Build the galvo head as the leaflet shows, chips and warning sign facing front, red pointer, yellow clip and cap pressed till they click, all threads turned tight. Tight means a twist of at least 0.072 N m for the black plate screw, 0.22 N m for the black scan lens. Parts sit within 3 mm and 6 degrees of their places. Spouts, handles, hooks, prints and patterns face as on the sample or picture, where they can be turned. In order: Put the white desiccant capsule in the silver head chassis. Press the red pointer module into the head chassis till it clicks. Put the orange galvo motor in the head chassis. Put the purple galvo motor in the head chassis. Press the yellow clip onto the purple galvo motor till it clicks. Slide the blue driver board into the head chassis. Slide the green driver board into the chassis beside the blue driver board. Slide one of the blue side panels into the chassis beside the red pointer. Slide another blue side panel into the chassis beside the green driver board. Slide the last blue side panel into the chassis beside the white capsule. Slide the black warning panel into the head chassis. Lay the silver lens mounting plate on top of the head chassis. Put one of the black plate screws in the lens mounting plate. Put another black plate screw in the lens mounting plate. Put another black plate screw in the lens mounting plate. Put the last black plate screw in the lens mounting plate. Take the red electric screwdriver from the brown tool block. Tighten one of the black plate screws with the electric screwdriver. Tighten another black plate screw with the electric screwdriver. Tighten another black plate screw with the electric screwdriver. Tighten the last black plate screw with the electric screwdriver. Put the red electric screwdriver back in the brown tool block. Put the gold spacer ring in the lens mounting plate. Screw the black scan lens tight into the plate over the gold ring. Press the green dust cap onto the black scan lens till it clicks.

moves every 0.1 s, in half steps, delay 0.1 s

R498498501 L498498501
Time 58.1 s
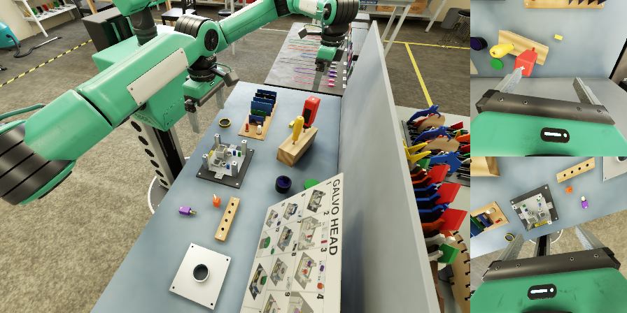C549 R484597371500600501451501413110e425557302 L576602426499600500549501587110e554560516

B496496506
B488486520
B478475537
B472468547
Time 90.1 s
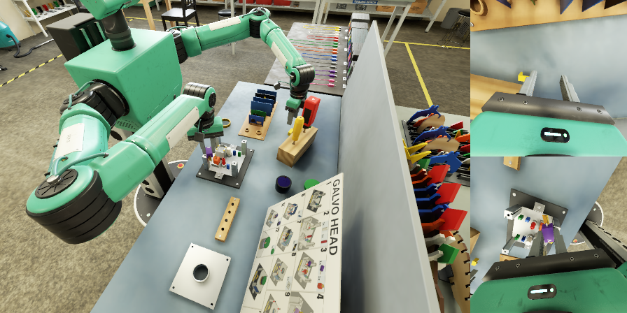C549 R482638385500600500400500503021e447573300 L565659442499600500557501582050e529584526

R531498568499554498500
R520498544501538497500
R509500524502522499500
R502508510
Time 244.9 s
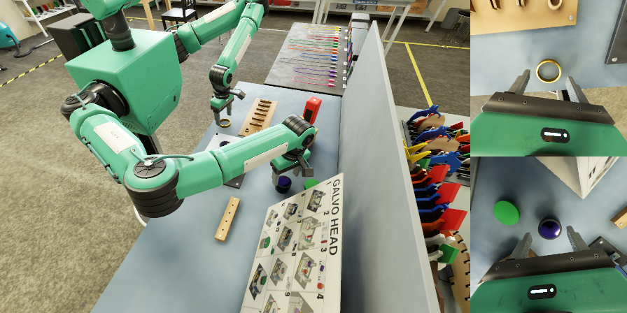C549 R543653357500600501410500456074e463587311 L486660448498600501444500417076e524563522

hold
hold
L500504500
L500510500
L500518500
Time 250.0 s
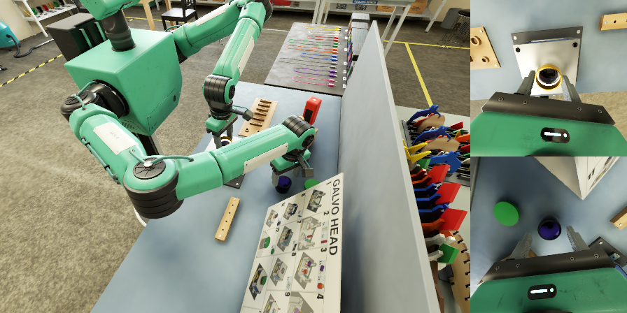C549 R543653356500600501410501456074e463587310 L490638387499600500443500417055e520554471

L497508503
L497508503
L499508503
L499510503
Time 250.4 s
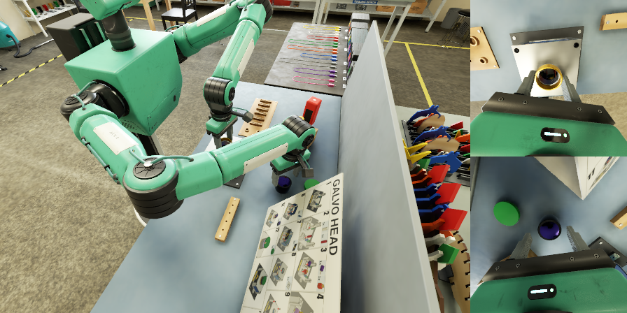C549 R543653356500600501410501456074e463587310 L490640387499600500443500417055e520555471

L499508503
L499506503
L499506503
hold
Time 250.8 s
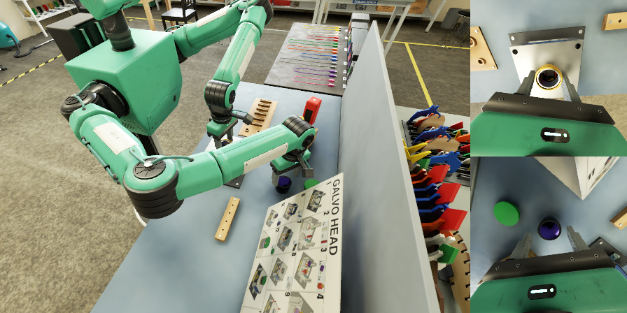C549 R543653356500600501410501456074e463587310 L490641387499600500444500417055e520556470

hold
R498506501 L499500503500500500511
R498516501
R496528501
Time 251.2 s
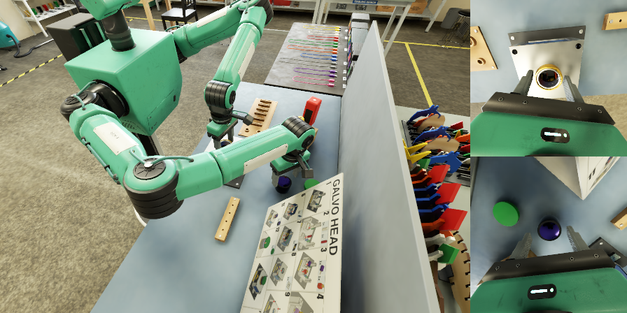C549 R543655356500600501410501456074e463588310 L490642387499600500444500417066e520556470

R496536501
R496532501 L496488501
R496520501 L496478501
R498508501 L499470503
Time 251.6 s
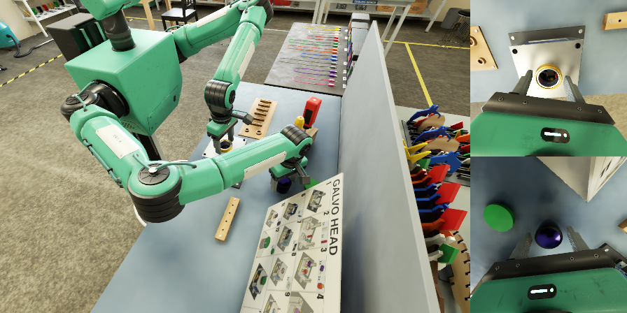C549 R542662356500600501410501456074e463591310 L490640387499600500443500417066e520555471

R498502501498500501460 L500470506
R499498503498500501460 L504480518
R499496503500500500460 L509490531
R499498503500500500490 L517494553e510492552
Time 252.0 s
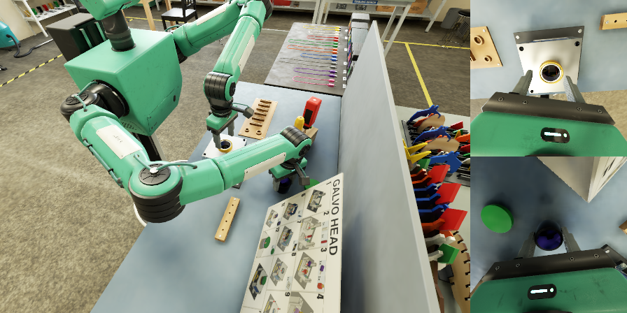C549 R542662356500600501410500456053e463591310 L492635391499600500443500418066e520553475

R499498503500500500490 L522494573
R499498503500500500490 L526492590
R499496503 L532494599500500500514
R499488503 L532494601
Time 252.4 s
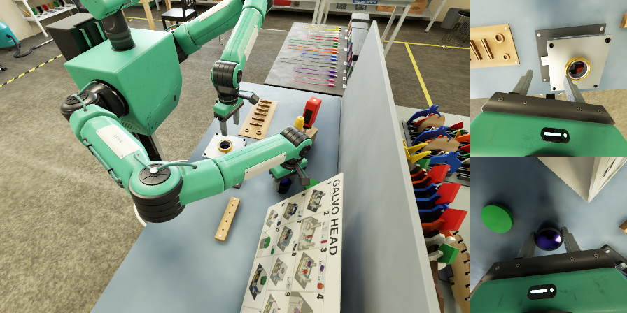C549 R542662356499600501410500456053e463591310 L498634411499600500443499418080e523552494

R497474503 L530492600
R489452506499496498500 L530492600501500502500e493510611
R481432511499492498500e492464496 L529494598e488512608
R465418521500486500500e487456494 L527502586500500500500e487518594
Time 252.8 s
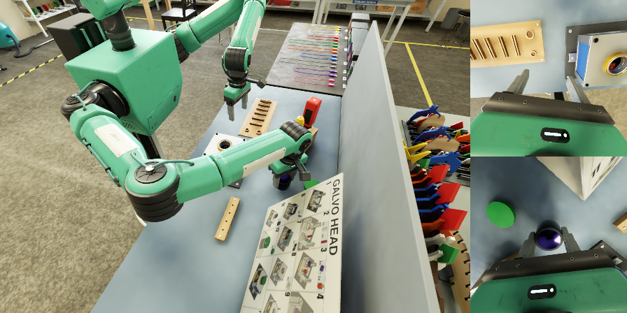C549 R540651358500600500412501453053e461586309 L506633432499600499444499418080e521554519

R450414531500480500500 L521510571
R435426538501474502500 L513514548
R428438541501468502500 L508512527
R421454546500466500500 L502506512
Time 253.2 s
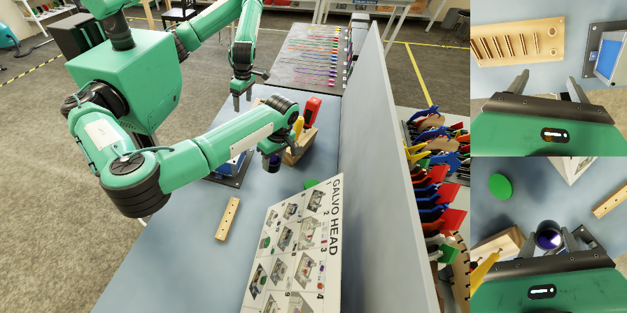C549 R526636366501600501424501435053e456578306 L509636441499600499444499417080e519557531

R417468547500464500500 L499500503
R414478550501464502500e484484491
R416480550501464502500
R417482551498464501500
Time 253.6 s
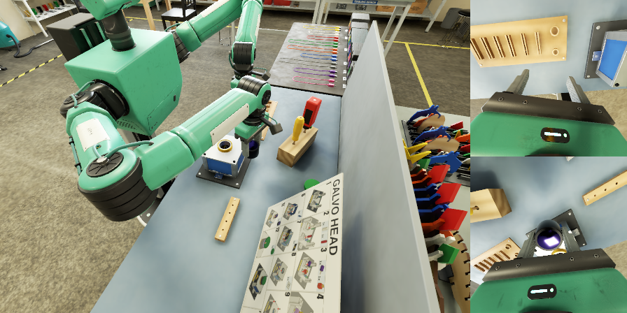C549 R510632376501600501441501419053e452574304 L509636441499600500444499417080e519558532

R418484549500464500500
R426492544501468502500
R438502535501474502500e503500503
R456508526501482502500e503498503
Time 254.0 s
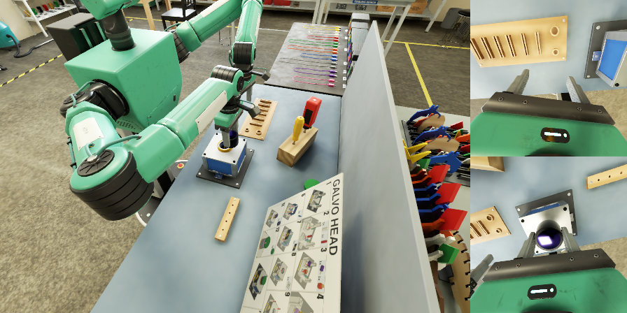C549 R494630386500600500464501407053e451573303 L509636441499600500444499417080e519558532

R472508517500488500500
R486504509
hold
R498498501
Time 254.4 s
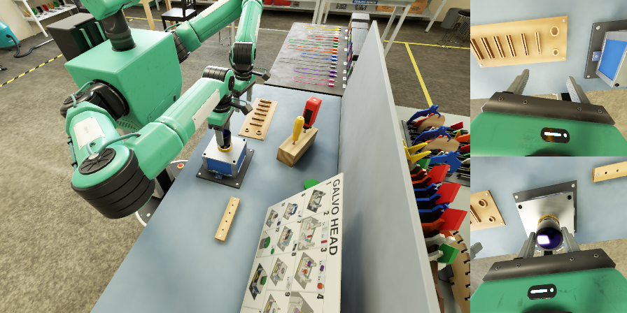C549 R491632387500600500467500406053e452573304 L509636441499600500444499417080e519558532

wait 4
L497500499
hold
hold
hold
R500502500
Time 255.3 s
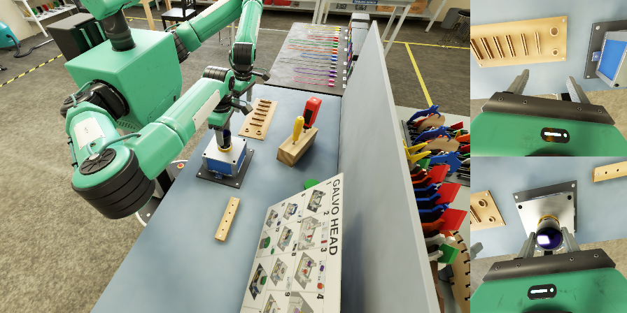C549 R491632387500600500467500406053e452573304 L509636441499600500444499417080e519558531

R500506500
R500506500
R498504501
R498504501
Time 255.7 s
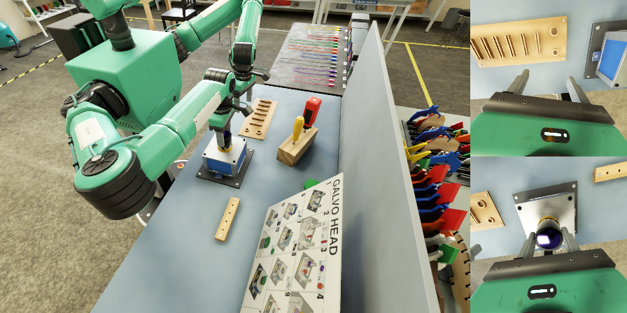C549 R492633387500600500467500406053e452574304 L509636441499600500444499417080e519558531

R498506501
R498506501
R498504501500504500500
R498500501500522500500
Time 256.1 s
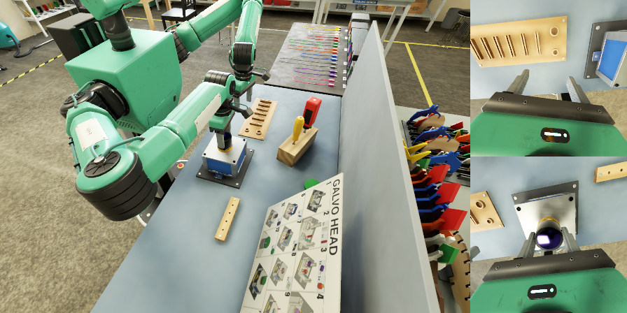C549 R492635387500600500466500406053e452575304 L509636441499600500444499417080e519558531

R498500501500546500500 L498498501
R498500501500574500500
R498500501500596500500e496482499
R498500501502606499500
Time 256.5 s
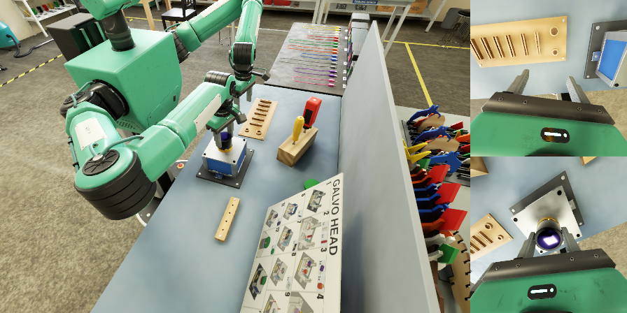C549 R492635387500600500417500444053e452573304 L509636441499600500443499417080e519558531

R498500501500608500500
R499500503500608500500e496482501
R499500503500606500500
R501500502500606500500
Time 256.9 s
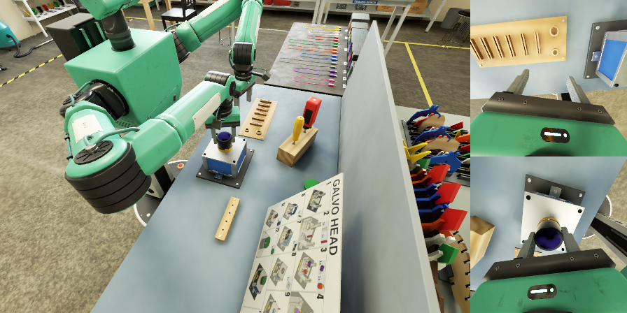C549 R491635387499600500402499521053e451569305 L509636441499600500443499417080e519558531

R501500502499608498500
R501500502499608498500e498478505
R503500501499608498500
R503500501499608498500
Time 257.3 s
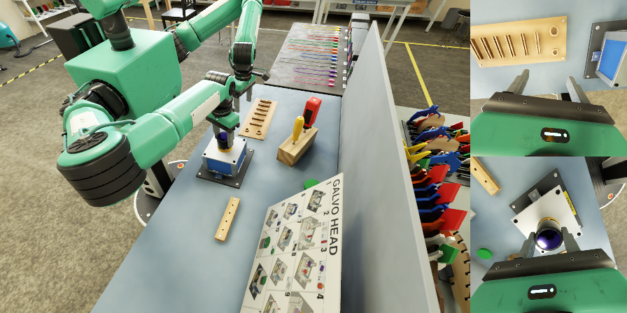C549 R491635387499600501448499586053e450564306 L509636441499600500444499417080e519558531

R503500501499608498500e496478508
R504500499499608498500
R504500499499608498500
R504500499499610498500e498474511
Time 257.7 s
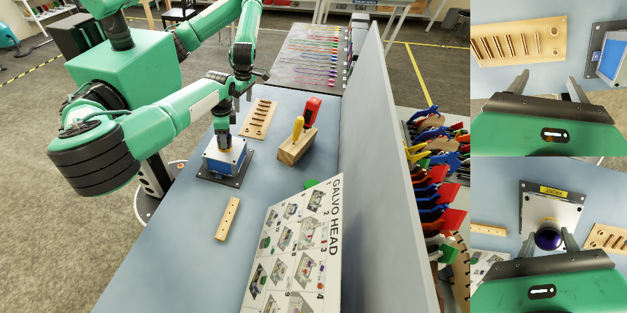C549 R491635387499600501517499599053e449560307 L509636441499600500444499417080e519558531

R504500499499608498500
R503500497499608498500
R503500497497608499500e497472514
R502500495498608501500
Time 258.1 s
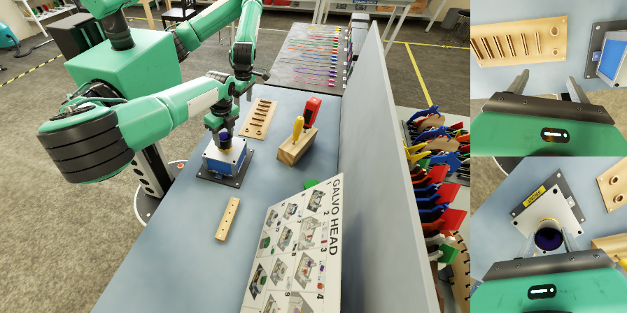C549 R491635388500600501583499556053e448554309 L509636441499600500444499417080e519558531

R502500495498604501500
R502500495498584501500e496474512
R502500495498562501500
R502500493498534501500
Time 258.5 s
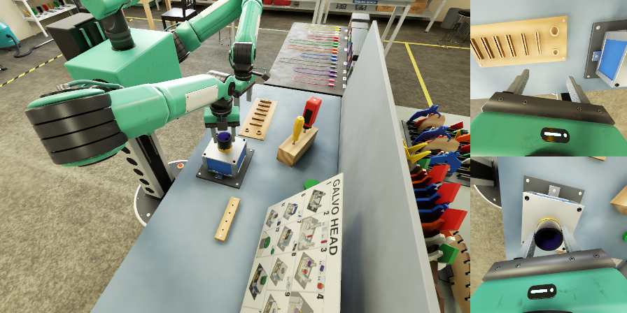C549 R492635388500600501600500495053e447549312 L509636441499600500444499417080e519558531

hold
hold
R500500494498500501512
hold
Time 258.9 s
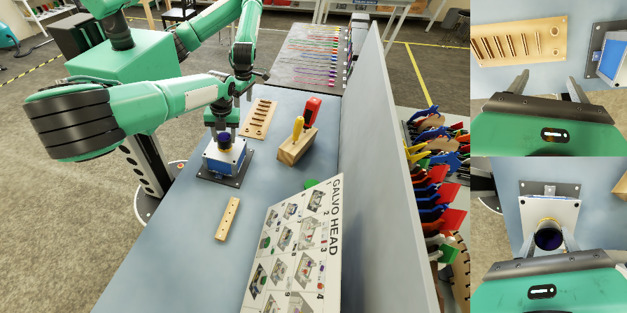C549 R492635387500600501599500489065e446548312 L509636441499600500444499417080e519558531

hold
hold
R497498503500494500500
R498498501500476500500
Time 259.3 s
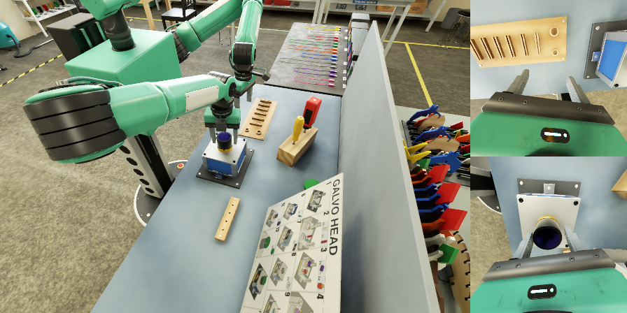C549 R492635387500600501600500491065e447548312 L509636441499600500444499417080e519558531

R498500501500454500500
R498500501500426500500
R498498501500406500500e506526487
R497498499500396500500
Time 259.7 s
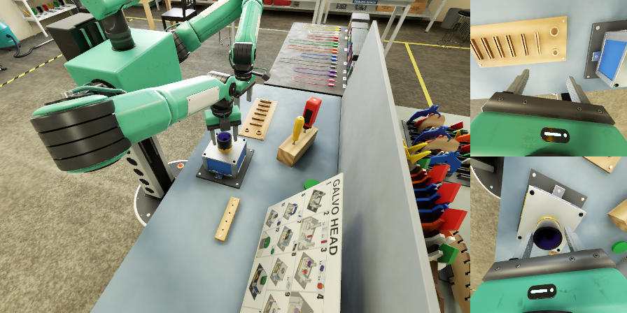C549 R492635387499600501591500542065e448553310 L509636441499600500444499417080e519558531

R498498501500394500500
R498500501500394500500e507526489
R498500501500394500500
R496498501500394500500
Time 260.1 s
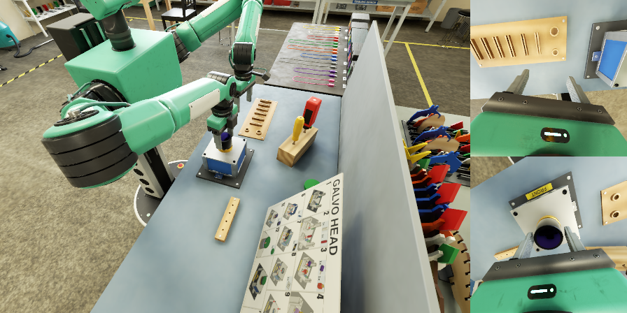C549 R492635387500600500533500594065e449558308 L509636441499600500444499417080e519558531

R496498501500394500500e505524492
R498498501500394500500
R498500501500394500500
R497500499500394500500e504522492
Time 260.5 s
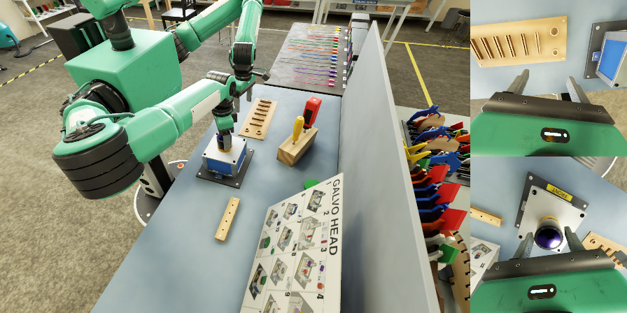C549 R492635387500600500447500585065e450564306 L509636441499600500444499417080e519558531

R498498501502392499500
R498498501500392500500
R498500501500394500500e505520496
R498498501500394500500
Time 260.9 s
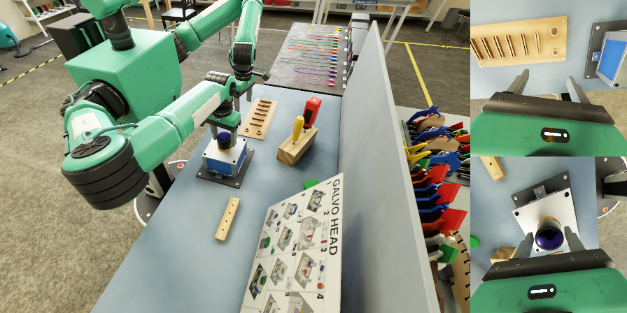C549 R492635387500600501402500520065e451568305 L509636441499600500444499417080e519558531

R498498501500394500500
R498500501500394500500e506520498
R498500501500394500500
R498498501500392500500
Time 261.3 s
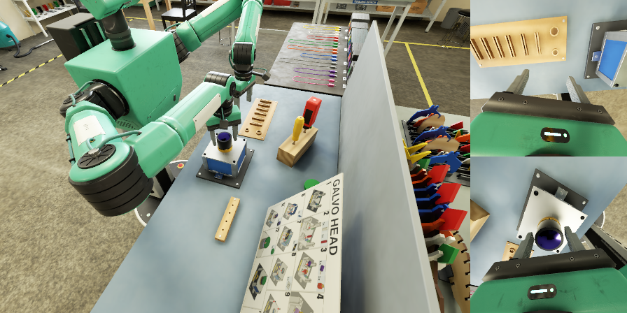C549 R492635387500600501412500452065e452572304 L509636441499600500444499417080e519558531

R498498501500394500500e504516499
R498498501500396500500
R498498501500394500500
R498498501500394500500e504518499
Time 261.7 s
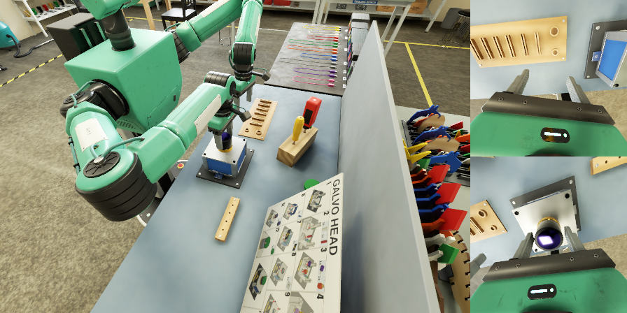C549 R492635387500600501474501403065e452576303 L509636441499600500444499417080e519558531

R498500501500394500500
R498498501499394498500e504516501
R498500501499398498500
R498498501500416500500
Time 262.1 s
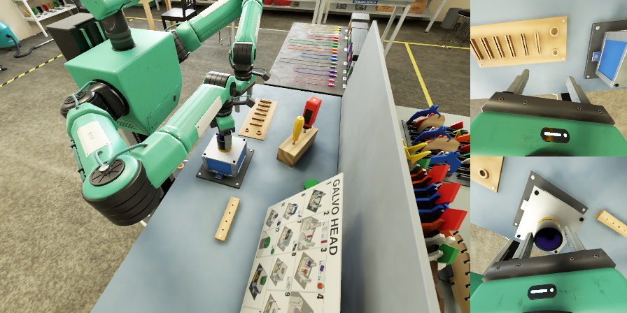C549 R492635387500600501551501414065e453580303 L509636441499600500444499417080e519558531

R498498501498440501500e502504499
R498498501498468501500
R496498501500490500500
hold
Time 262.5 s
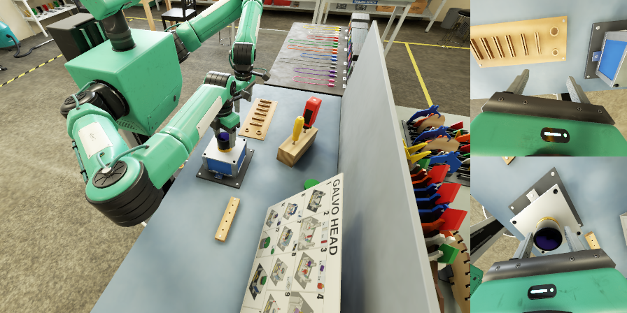C549 R492635387500600501573501432065e453580303 L509636441499600500444499417080e519558531

hold
R498500501500500500460
R498500501500500500460
R498498501500500500460
